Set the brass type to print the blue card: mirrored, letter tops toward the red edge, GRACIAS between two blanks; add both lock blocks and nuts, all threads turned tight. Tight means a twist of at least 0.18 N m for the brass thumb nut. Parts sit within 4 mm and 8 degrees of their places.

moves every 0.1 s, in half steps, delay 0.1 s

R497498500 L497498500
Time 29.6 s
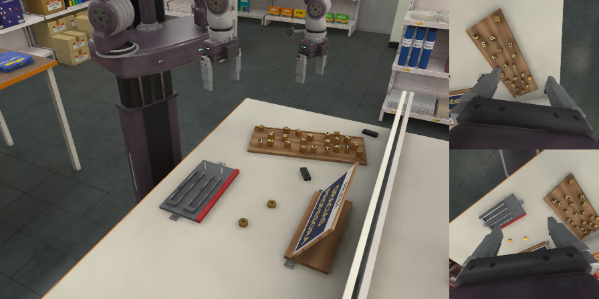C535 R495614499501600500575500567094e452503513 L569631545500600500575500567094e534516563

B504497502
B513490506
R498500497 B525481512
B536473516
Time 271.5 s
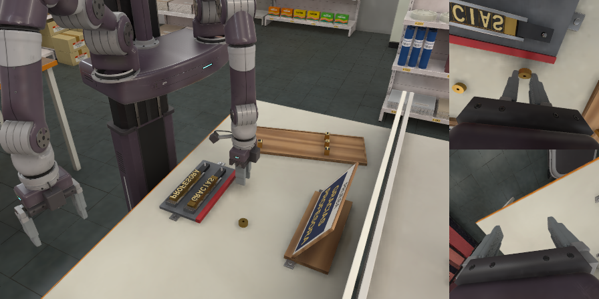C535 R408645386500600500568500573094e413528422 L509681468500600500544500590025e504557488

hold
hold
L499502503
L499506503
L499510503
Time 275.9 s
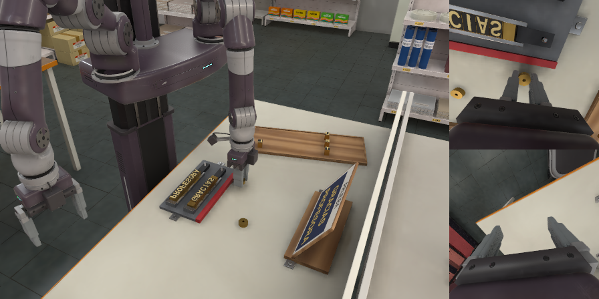C535 R408645386500600500568500573094e413528422 L507680469499600500544500590025e503556489

L499454503500494500500
L496466505500486500500
L489480509500468500500
L485492514500448500500
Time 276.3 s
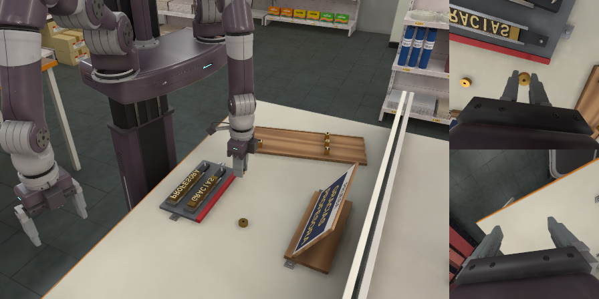C535 R408645386500600500568500573094e413528422 L506673469500600500532500595025e502549490

L480498517502432499500
L478498521502422499500
L478498521500418500500
L476500522500416500500
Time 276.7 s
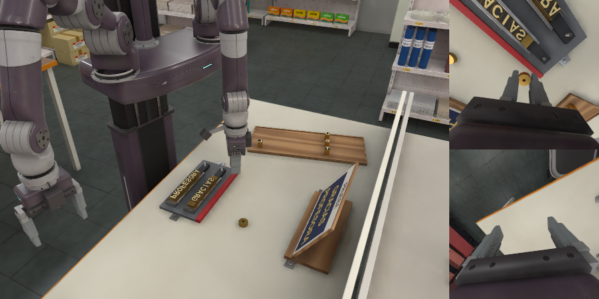C535 R408645386500600500568500573094e413528422 L502673473500600500476500597025e499548491

L478500521500416500500
L478498521500414500500
L477498519500416500500
L477498519500418500500
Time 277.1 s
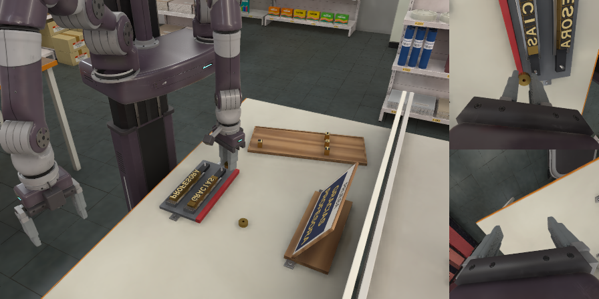C535 R408645386500600500568500573094e413528422 L497673477499600500423500563025e496547490

L478504521500426500500
L482508516500438500500
L488512512500460500500
L495512508500480500500
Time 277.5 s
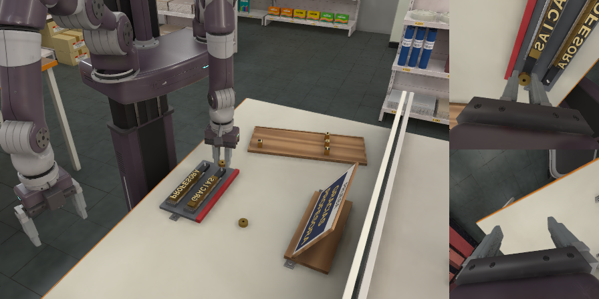C535 R408645386500600500568500573094e413528421 L493675480499600500403499523025e493549491

L499506506500492500500
L499500503
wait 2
L499500503
L499502503
